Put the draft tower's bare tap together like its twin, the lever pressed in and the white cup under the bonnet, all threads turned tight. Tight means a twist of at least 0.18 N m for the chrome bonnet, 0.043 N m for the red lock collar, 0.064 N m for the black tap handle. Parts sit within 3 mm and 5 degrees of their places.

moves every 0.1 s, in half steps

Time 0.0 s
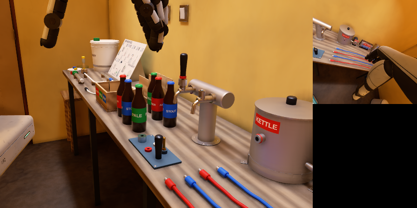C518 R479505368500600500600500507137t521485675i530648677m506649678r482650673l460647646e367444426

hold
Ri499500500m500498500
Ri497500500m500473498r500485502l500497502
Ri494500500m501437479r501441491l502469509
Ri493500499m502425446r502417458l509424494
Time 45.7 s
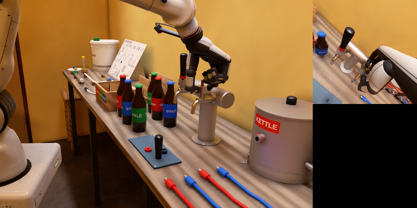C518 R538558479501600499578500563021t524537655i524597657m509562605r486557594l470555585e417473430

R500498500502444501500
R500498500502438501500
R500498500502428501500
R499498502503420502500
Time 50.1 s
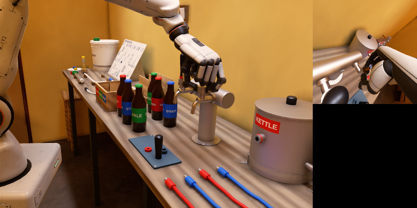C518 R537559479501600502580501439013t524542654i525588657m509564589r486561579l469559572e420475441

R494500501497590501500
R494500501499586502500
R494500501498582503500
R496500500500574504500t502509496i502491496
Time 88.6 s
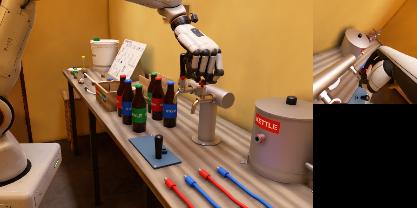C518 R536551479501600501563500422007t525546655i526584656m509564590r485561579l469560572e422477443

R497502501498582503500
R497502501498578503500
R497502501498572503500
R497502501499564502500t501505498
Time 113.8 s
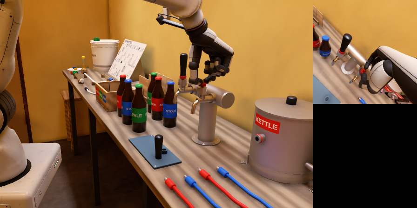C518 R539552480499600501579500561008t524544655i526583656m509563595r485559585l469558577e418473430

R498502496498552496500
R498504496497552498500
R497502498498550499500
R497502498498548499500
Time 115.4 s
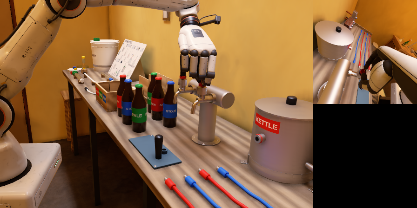C518 R536552479501600500514500401008t524544655i526582656m509563595r485559585l469558577e437488453

R498502499501550503500t500503499i500499500
R498502499501524503500t501500500i500499500
Rt501499500i500501500
Rt501498500i500502500
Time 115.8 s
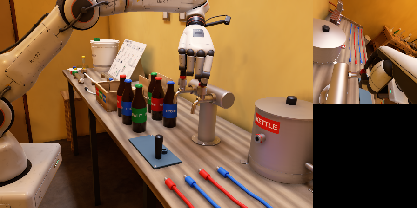C518 R536552479500600500498500400008t524543655i526583656m509563595r485559585l469558577e444495457

R499500497500486500500t500497500i500503500
R500498496500462500500t500496500i500503500
R499494494500444500500t500495500i499507500m500499504r500500503l500499502
R498494496501432498500t500498500m500499507r500497504l501498505
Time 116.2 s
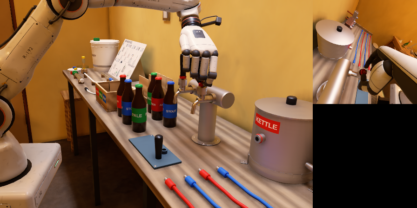C518 R537553478499600500528500404016t524538655i525589656m509562597r486559586l469557578e438488454

R499496497501426498500t501502500m500500508r500497505l501498506
R501496498501420498500m500500506r500498504
R501496498502416497500r500500503l500500503
R501494498504414498500t500501500r500500503
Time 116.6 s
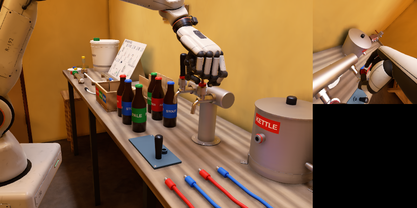C518 R538553479499600499579501438015t525541655i525592657m509561604r486556592l469555584e423477443

R499494497504416498500t500501500m500500501r500501502
R501494498502416497500r500501502
R500496500502422497500
R500496500504434498500
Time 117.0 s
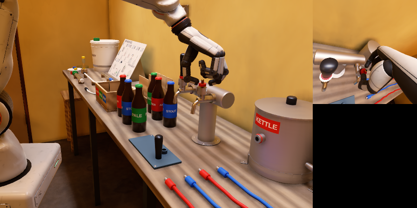C518 R538553479499600499600501494014t525541655i525592657m509561605r486557594l469556584e413472434

R501496498504440498500
R501494498504444498500
R501494498504448498500
R501496498503450499500
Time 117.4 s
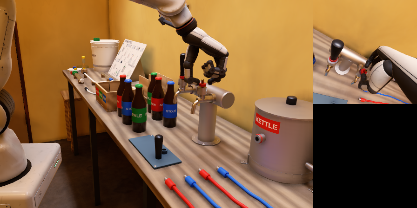C518 R539553479500600499595501531014t525541655i525592657m509561605r486557594l469556584e412472431

R500496500503452499500
R500496500503450499500
R500496500503448499500
R500498500503444499500
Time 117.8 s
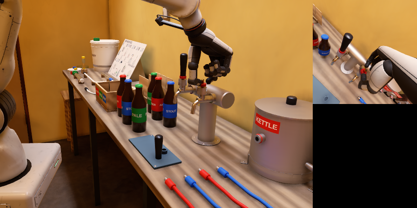C518 R539553480500600499573500568014t525541655i525592657m509561605r486557594l469556584e417473430

R497496501503440499500
R497496501503434502500
R499498502503428502500
R499498502502424501500
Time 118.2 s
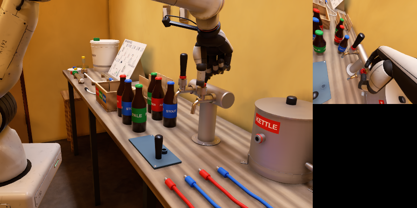C518 R539553480501600500530500596014t525542655i525592657m509561605r486557594l469556584e429478430

R497498501501420503500
R494498501501420503500t500503500i500497500
R496500500501424503500t500505500i501495500
R496498500501432503500i501495500
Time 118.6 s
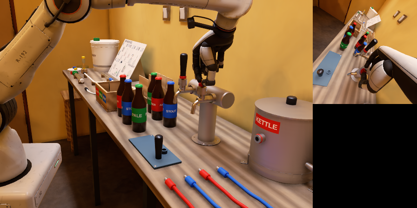C518 R538552481502600500472500596009t525545655i525588657m509561605r486557594l469556584e447490433

R497498501500458504500t500503500i501495500
Rt499497500i500495500
Ri500495500
Rt500500499i500499500
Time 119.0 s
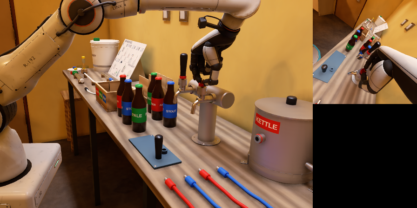C518 R538552481500600500460500592008t524543655i525583657m509561605r486557594l469556584e454496434

Rt500504499i500498499m500501499r500500499l501500499
Rt500505499i500498498m500500496r500500496l501501496
R498500499500504500500m500500495
R498500499500528500500t501505499i501496499m500500495r500500496l501501496
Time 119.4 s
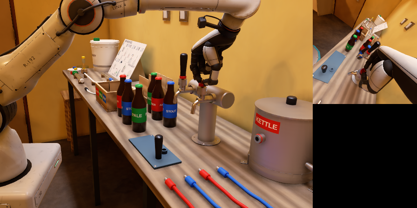C518 R538553481500600500464500593007t524544655i526583656m509562600r486557590l470556581e454496434

R499502497500554500500i501496499m500500496r500501496l500500498
R500504496501570498500t501506498m500501497l500500498
R500506496501578498500t501507498i500495498m500501497r500501497l500501498
R499506494502580497500r500501497l501501498
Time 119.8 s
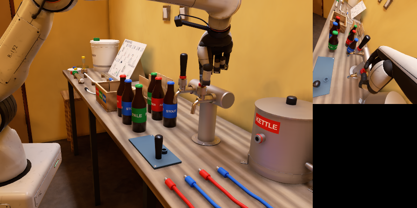C518 R539552481498600500518500598007t524544655i526583656m509563596r486558586l469557578e440484431

R499508494500580496500t501508497i501494498m500500497r500501497l501501498
R498508496499576497500
R498508496499570497500t501509497i501493497m500500497r499501497l500501498
R498508496499564497500t502510496m500501497l500501498
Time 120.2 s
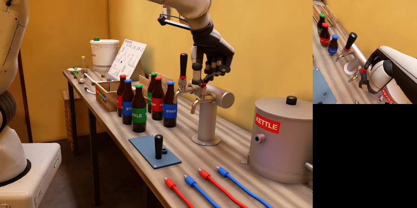C518 R539552480499600501567500574007t524544654i526583656m509563593r486559583l469559575e423475430

R498508496499558497500
R498508496499554497500t502511496i501492497m500501498r500502498l500500498
R498508496497552498500
R498508496497552498500
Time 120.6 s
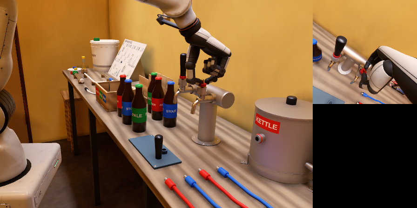C518 R539553479500600501591500541008t523544654i526583656m509564590r486561581l469559573e414472430

R498508496498550499500
R498508496498550499500
R497508498498552499500
R497508498497556501500
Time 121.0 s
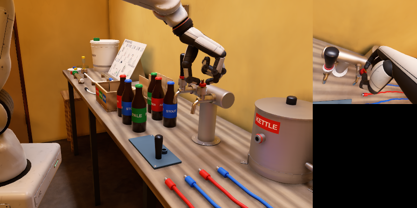C518 R538553479500600501600500504008t522545654i526583656m509564590r486561580l469559573e411472432

R497508498497564501500
R497508498497576501500
R495508497497586501500
R497508498497588501500
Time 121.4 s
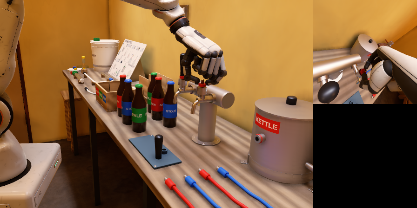C518 R537553479501600502585500448008t522545654i526583656m509564590r486561580l469559573e416474438

R497508498497590501500t505511496m500500499r500500499
R497508498496586502500
R497508498498584503500
R498508499498580503500
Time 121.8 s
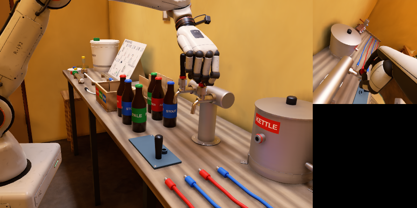C518 R537553479501600501537501407008t522544654i526582656m509564589r486561580l469559573e430482449

R498508499498574503500
R498508499498566503500
R498506499500544504500t504511496
R499504497501518503500
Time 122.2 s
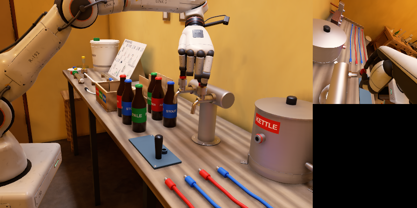C518 R536553479501600500498500400008t521544654i526583656m509564589r486561580l469559573e443494457

R499504497
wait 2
Rt502506498i501495498
Rt500501500i500499500
Rt500499500i500501500
R499500497499496502500t500498500i500502500
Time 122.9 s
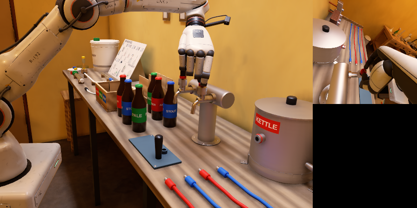C518 R536553479500600500497500400008t521544654i526583656m509564589r486561580l469559573e444495457

R499484497499480502500t500497500i499503500
R496468495500464500500t500497500i499503500
R485472490501450498500t501494500i499509500m500499505r500498503l501498503
R477494488501442498500t502492501i499511500m500498510r500499505l500499505
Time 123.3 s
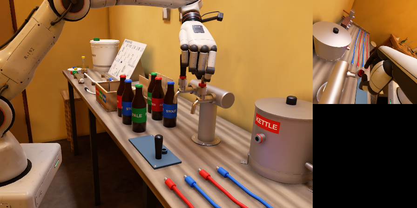C518 R536549478499600500522500403015t521540654i525588656m509564591r486560581l469558573e437487453

R470512483501440498500t502495500i499509500m500497511r500499505l500499504
R463526479501436498500m499500508r500498509l501498507
R457532478501436498500m499500506
R454538476501432498500t501501500r500499506l501499506
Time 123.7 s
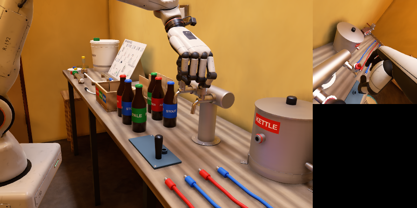C518 R529555475499600500565500424023t523535654i524597656m509562603r486557591l469555582e418475441

R452542474501426498500m500500502l501500503
R449544472503422499500
R446546470503418499500
R452540472504426498500
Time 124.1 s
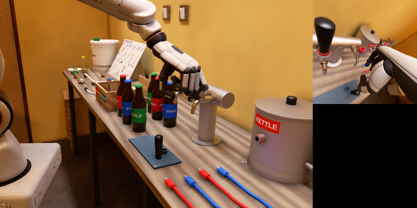C518 R518565470499600499596501473022t524536654i524597656m509562605r486557593l470555584e398469428

R458536476503438499500
R467528481503450499500m500500501
R473524483501456498500
R476522482501462498500
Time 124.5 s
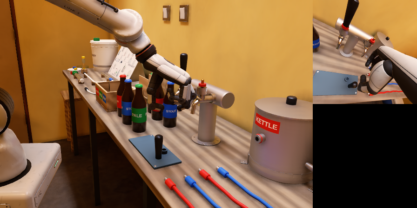C518 R511572466500600500599500514022t524536654i524597656m509562606r486557593l470555584e388469423

R476520485502466501500
R480520487502468501500
R481518488503468499500
R481518488502468501500
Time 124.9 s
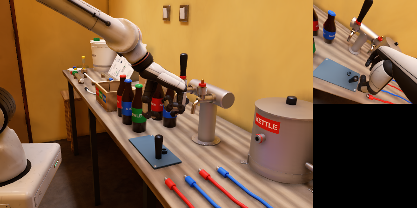C518 R506576463500600500592500539022t524536654i524597656m509562606r486557593l470555584e386469423

R483520489502466501500
R486526491502466501500
R492528495500464500500
R496528495500466500500
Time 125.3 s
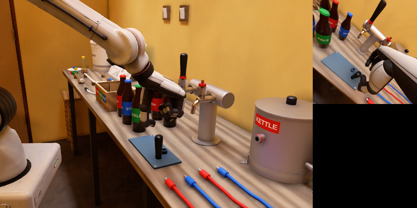C518 R504581461500600500581500559022t524536654i524597656m509562606r486557593l470555584e390469424

R498518496502478501500
hold
hold
hold
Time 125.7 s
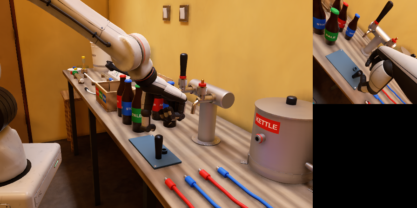C518 R503584461500600500572500569022t524536654i524597656m509562606r486557593l470555584e394469424

R500518500
R500538500
R498546499
R498540499
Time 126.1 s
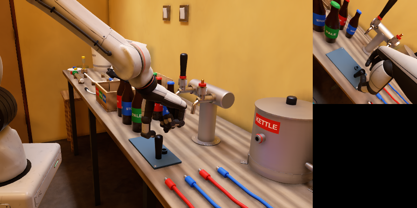C518 R503591461499600500573501569022t524536654i524597656m509562606r486557593l470555584e398469425

R498530499
R498522499t500503500i500498500
R498508499501500498500t500505500i500495500
hold
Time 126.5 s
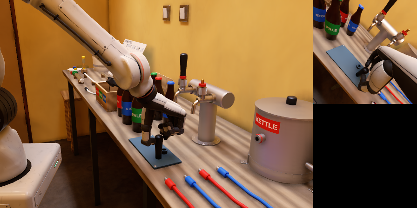C518 R503596461500600500573500569019t524539655i524595656m509562606r486557593l470555584e401469425

Ri500495500
Ri500495500
Rt500501500i500495500
Rt500502500i500495500
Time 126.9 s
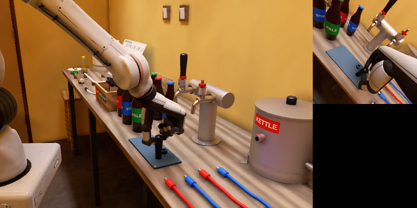C518 R503596461500600500573500569013t524541654i525590657m509561606r486557593l470555584e401469425

Rt500503500i500495500
Rt500499500i500499500
R500496500t501503498i501496497m500500498r500500499l500500499
R498472499500492500500t501507497i501493496m500499495r500500496l500500496
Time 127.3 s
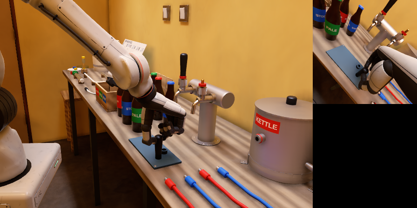C518 R503596461500600500573500569012t524542654i525588657m509561605r486557593l470555584e401469425

R498442499500482500500t501510496i502491495l501501496
R500410500500472500500m500500495r500500496l501501496
R502394501500464500500t501510497i502491497m500500495r500500496l501501496
R511384502499458502500i501491497m500500496r500501496
